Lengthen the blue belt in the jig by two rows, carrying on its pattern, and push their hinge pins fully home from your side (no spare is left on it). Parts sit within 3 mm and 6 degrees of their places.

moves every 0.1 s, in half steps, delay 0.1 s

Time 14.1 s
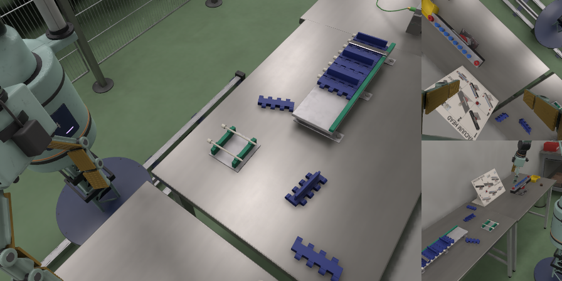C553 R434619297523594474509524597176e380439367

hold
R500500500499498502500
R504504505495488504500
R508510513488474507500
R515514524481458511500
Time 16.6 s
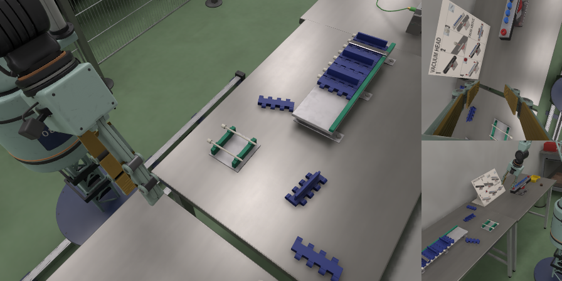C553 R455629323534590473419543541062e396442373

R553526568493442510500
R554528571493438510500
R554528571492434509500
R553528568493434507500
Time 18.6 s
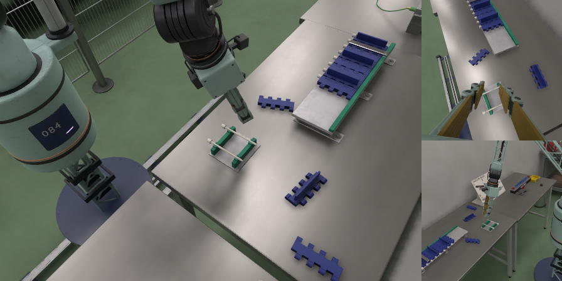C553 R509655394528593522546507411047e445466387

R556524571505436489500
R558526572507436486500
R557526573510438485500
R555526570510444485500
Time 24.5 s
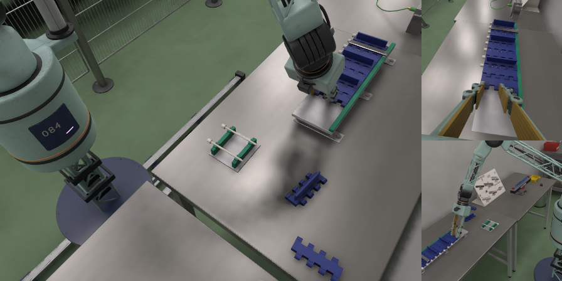C553 R569676422533585541578500437043e480503397

hold
hold
hold
hold
R500486500
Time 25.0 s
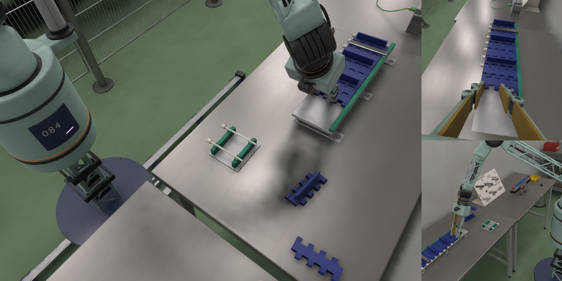C553 R570676422533585540577500437047e480503397

R498472496
R489454469499502497500
R480450436499504497483
R473462410500504500500
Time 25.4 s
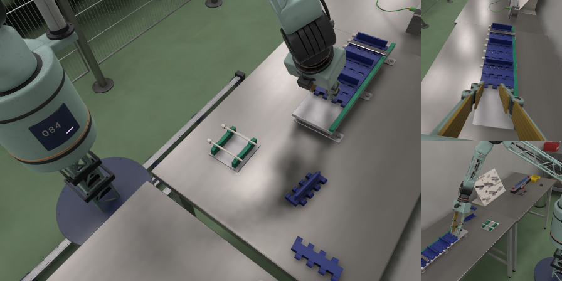C553 R567667415535585539576498435047e475496394

R468484403501504503500
R469498398501504503500
R467498394501504503500
R466498396499504502500
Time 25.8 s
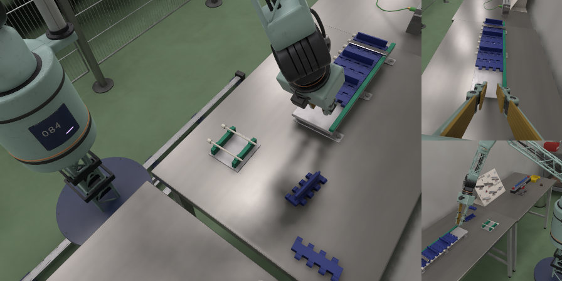C553 R560664393536585539574499433030e469493379

R467500397498506503500
R469498398498506503500
R467498397499506502500
R467500397499506502500
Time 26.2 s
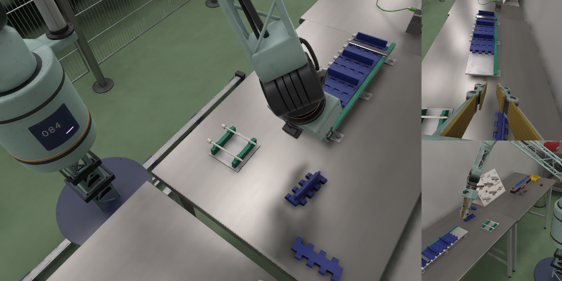C553 R553664370537585537571500430030e463493365

R468502400497506501500
R471514406499504502500
R473526418499504502500
R484540444499504502500
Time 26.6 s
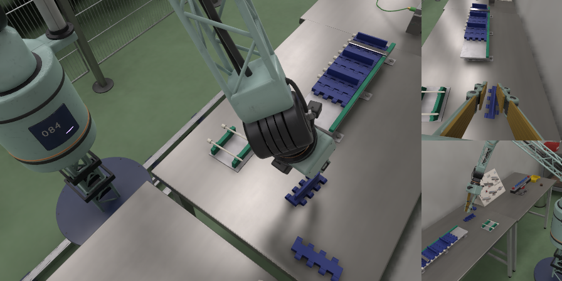C553 R547667350538585536569500427030e459496352

R492544476499502502500
R497532493
R499512497
hold
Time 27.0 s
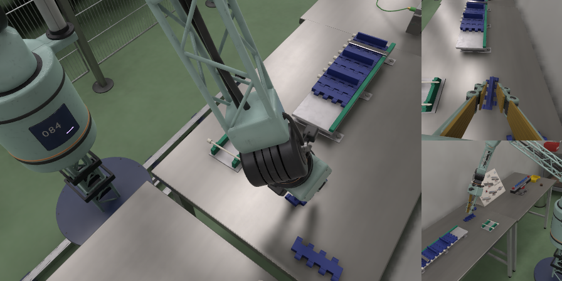C553 R546673346538586536568501427030e460500348

hold
hold
hold
R502512501
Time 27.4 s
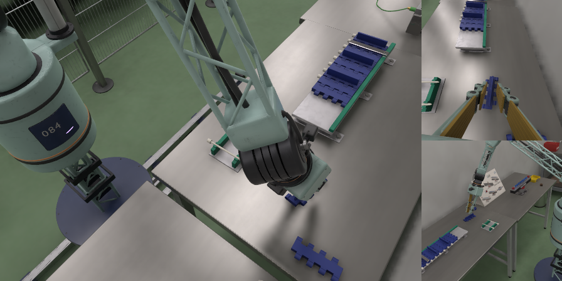C553 R546673346538586535568500427030e460500348

R502524501
R502532501
R500532500
R500532500
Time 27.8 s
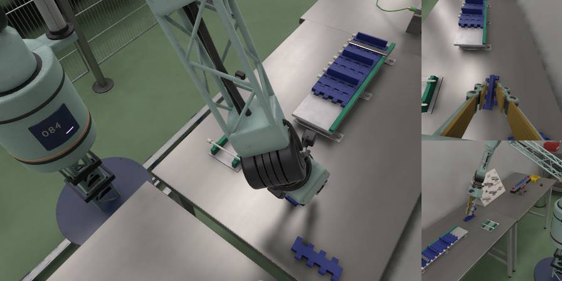C553 R546679347537586535568500427030e463505347

R501532498498502499490
R500520500
R500506500
R500500500499500502500
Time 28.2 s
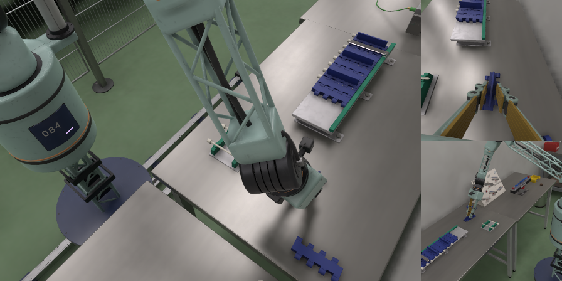C553 R546684347538586535568500426020e465508346

hold
R500500500500500500480
hold
hold
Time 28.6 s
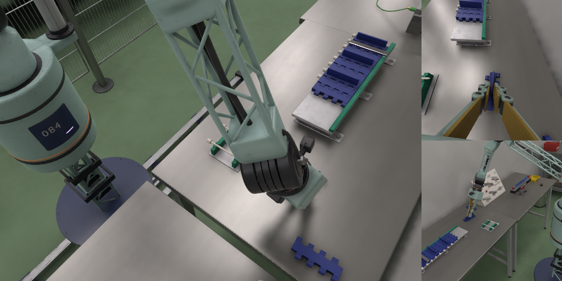C553 R546684346537586534568500426005e465508346

hold
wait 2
R501476503500502500500
R502452508496506499500
R505438522484520502500
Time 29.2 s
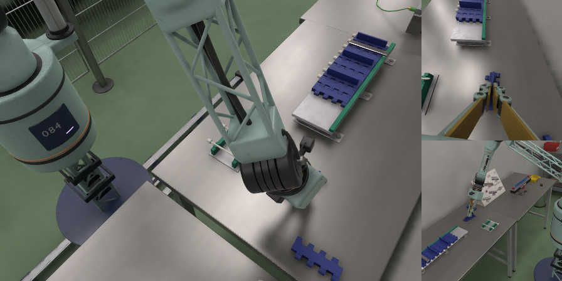C553 R546680347538586534567500425005e463503349

R509444537477532502500
R509452542479534503500
R506460538486532500500
R505472537493528500500
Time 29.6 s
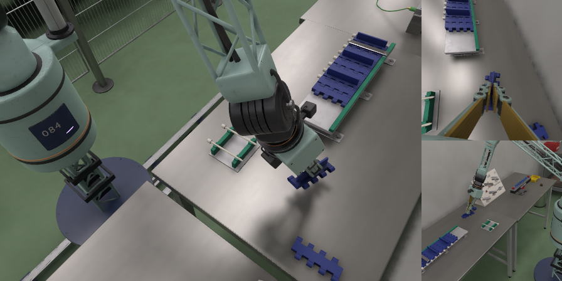C553 R548668354544589513549489413005e460488367

R506478538497526498500
R508482539501524498500
R507488540504524498500
R507492540504524498500
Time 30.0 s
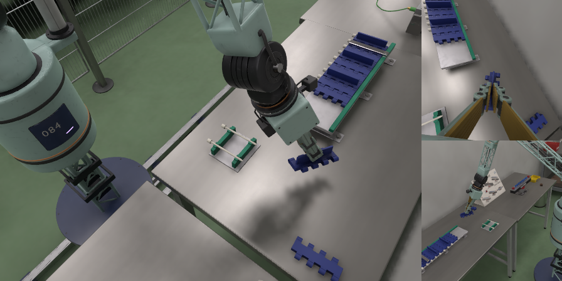C553 R549664362547588503530488405005e460483378

R508494539504524498500
R508496539507524497500
R510498540507524497500
R509500537505524496500
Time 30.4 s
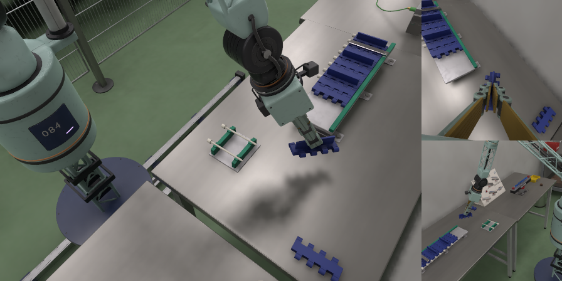C553 R551663370548587498512491401005e462482387

R508500539504524498500
R508500539504524498500
R508502539504524501500
R508502539504524501500
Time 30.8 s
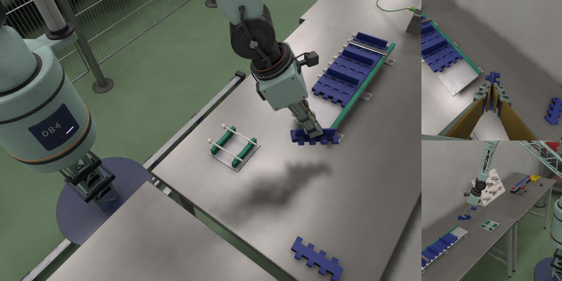C553 R553663379549587492493495400005e464482396

R508500539504524501500
R508500539504524498500
R508500539504524498500
R508502539504524501500
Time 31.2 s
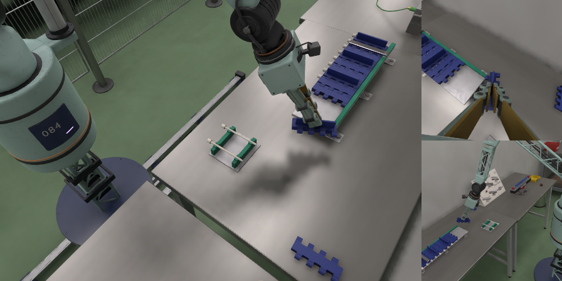C553 R555663388547587487475498403005e466483406

R507502543506524502500
R507502543504524501500
R509502544504524498500
R511504545501524498500
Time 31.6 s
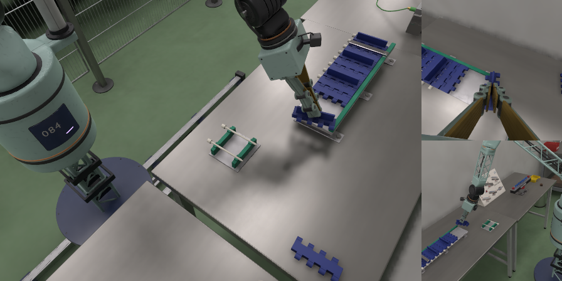C553 R557664397544588482458502409005e467484415

R514504545498524499500
R515508546497524498500
R520516542494524498500
R525520535494520498500
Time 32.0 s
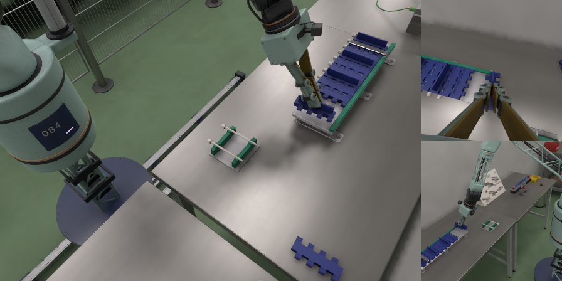C553 R560665407541587473442502418005e471488428

R523524530496510499500
R522518521497504498500
R514508512
R505502503
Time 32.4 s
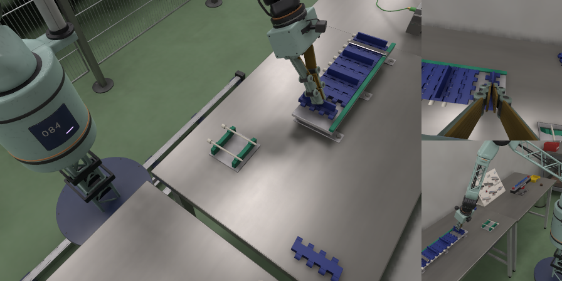C553 R564670412539586467436499423005e474494434

hold
R500500500
hold
hold
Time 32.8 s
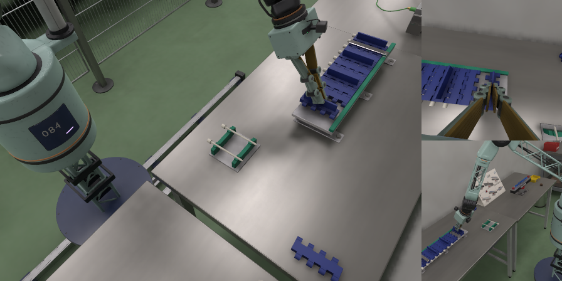C553 R565670412539586467436500423005e474494434

R512508503502500501500
R523516508
R523514515502500501500
R520504520
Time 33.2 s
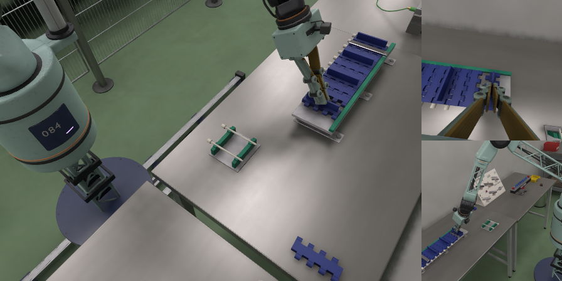C553 R568672414538587468436500423005e476497434

R519500522
R514502519
R508500513
R506500506500500500512
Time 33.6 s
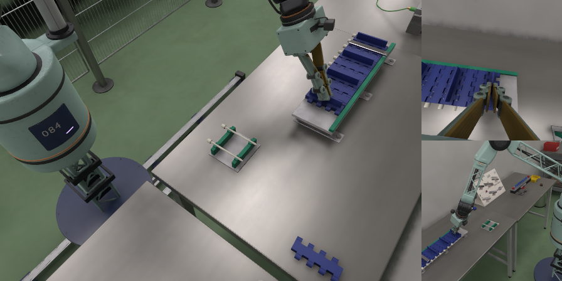C553 R571672418538586468436500423005e477499437

hold
hold
hold
hold
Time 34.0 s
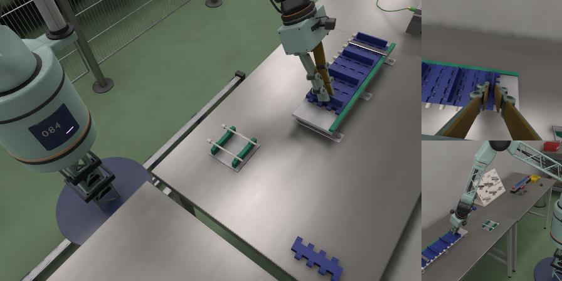C553 R571672419538587468436500423018e477499437

hold
R500476500
R494450498
R464438496501500498500
R436448489501500498512
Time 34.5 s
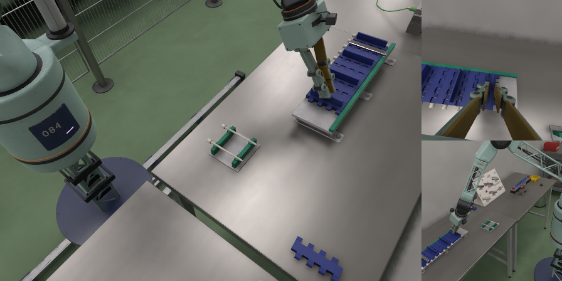C553 R570665418539586468436500423018e472491436

R414472484
R403494484
R401510483
R399512482499502504500
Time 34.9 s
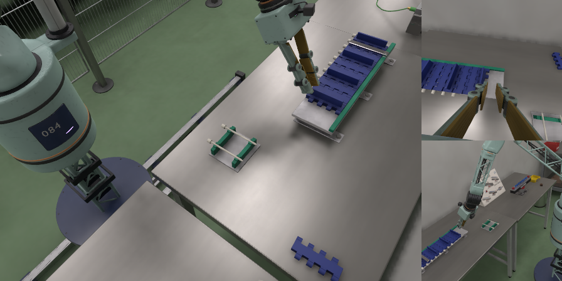C553 R551660415541586469437502422030e464481435

R399512482
R398514483
R399512482
R398512481
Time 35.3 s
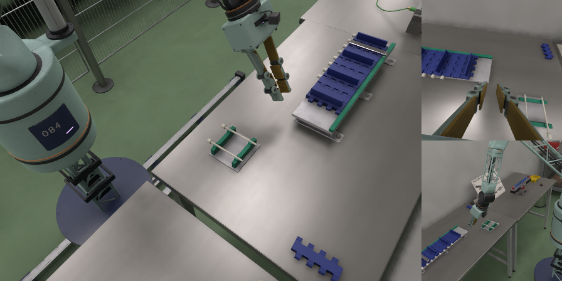C553 R530662412541586469437502423030e459476433

R398514481
R399514482501502503500
R399514482
R402516481501500506500
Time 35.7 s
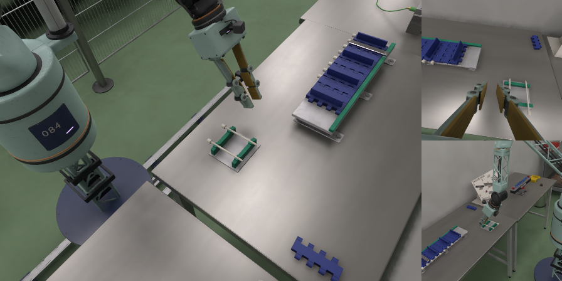C553 R508664409541586469437503423030e458474432

R413526483
R428540486500502507500
R454548494
R476546496
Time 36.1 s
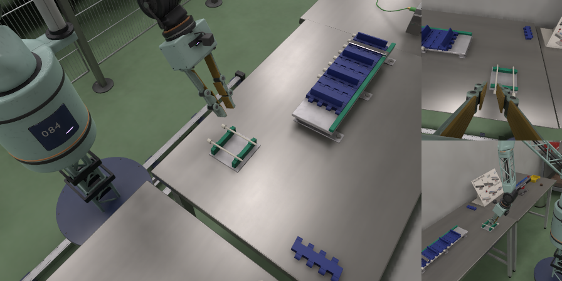C553 R491670406539587470437502422030e463480431

R491528496
R496512499
R497502501501500503500
hold
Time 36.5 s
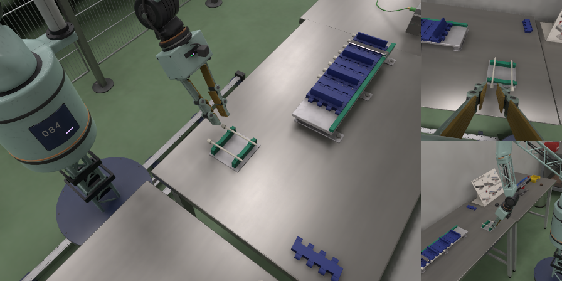C553 R489675405538587470437501423030e466484432

hold
R500500500
R500504500
R500516500
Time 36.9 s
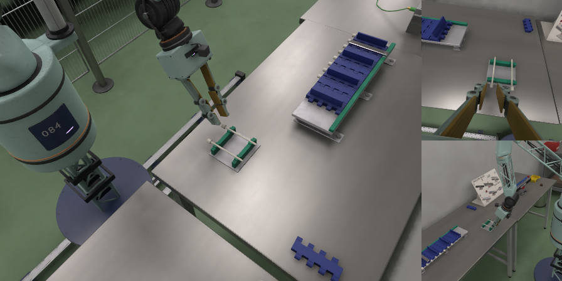C553 R489675405537588470437501423030e466484431

R500530500497500501500
R500538500
R502536501500500500492
R500522500
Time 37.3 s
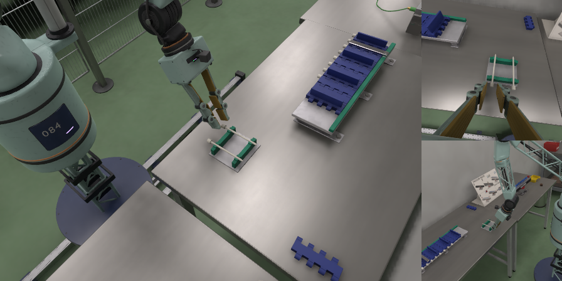C553 R489682405537588469437499423030e473492433

R500510500
hold
hold
hold
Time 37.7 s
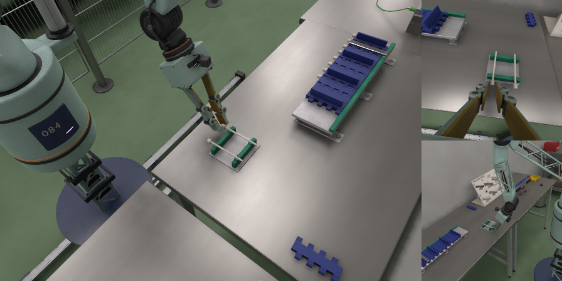C553 R489684405537588469437500423022e474493433

R500498500500500500478
hold
hold
hold
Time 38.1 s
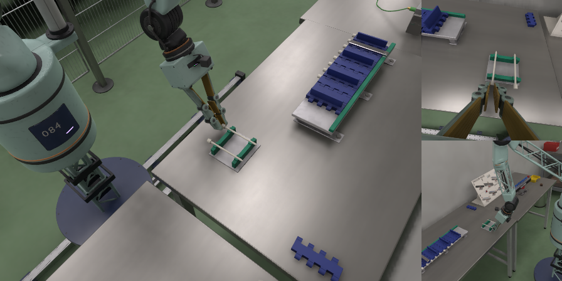C553 R489684405537588469437500423011e474493433

hold
hold
R502478504
R509454511
R526444534500498500500
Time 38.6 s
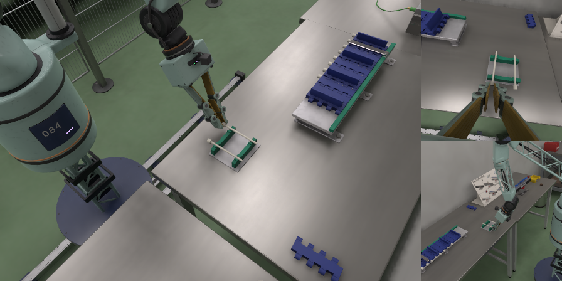C553 R490679406537588469437500423011e469487433

R545454556498496499500
R555476572
R558492579498498499500
R563502579500496500500
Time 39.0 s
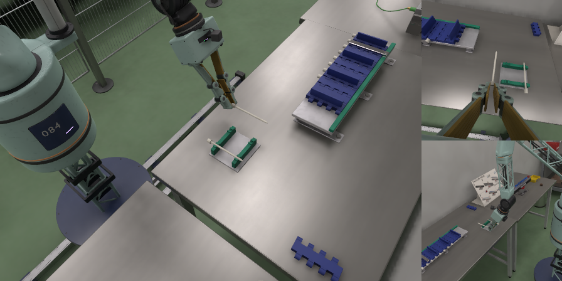C553 R501673421537587469438499422011e462481445

R561504578502496501500
R561504578502498501500
R561504578
R561504578
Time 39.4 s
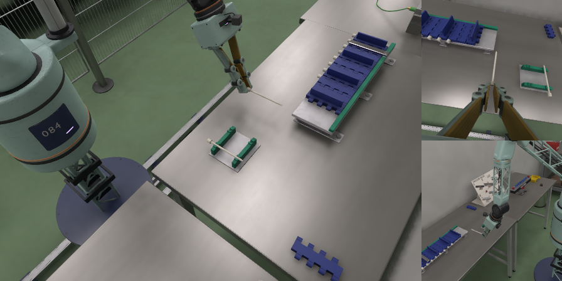C553 R514674438536588469438497421011e461484457

R561504578
R561506578504500498500
R561504578
R564506571502500497500
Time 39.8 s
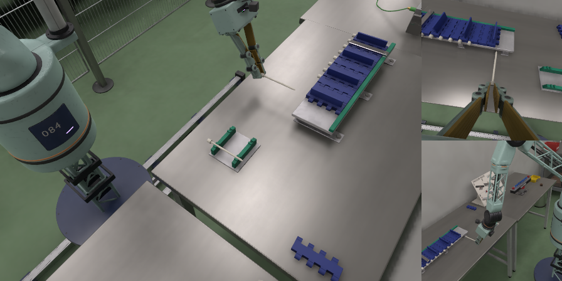C553 R527676455535588469438497422011e462489467

R562510558503502495500
R557514530
R546516504
R529510493
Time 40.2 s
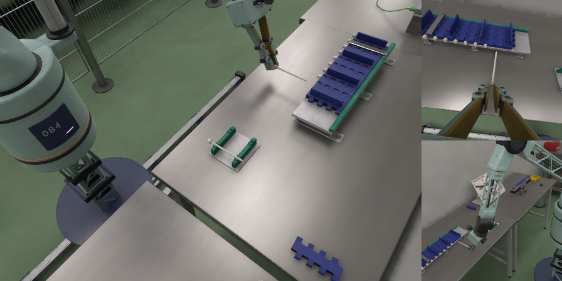C553 R539679463536588469436498423011e466496471

R513502492
R503498495499500497500
hold
hold
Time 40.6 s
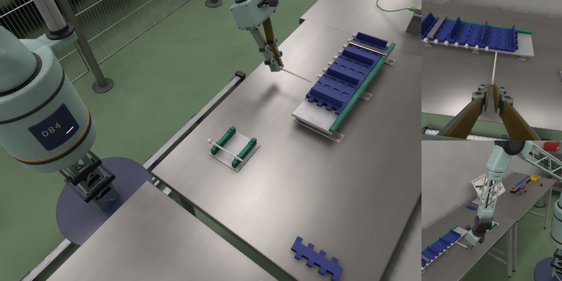C553 R540679462537588469437500423011e466496470

hold
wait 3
R502500497
R504502493
R507502493
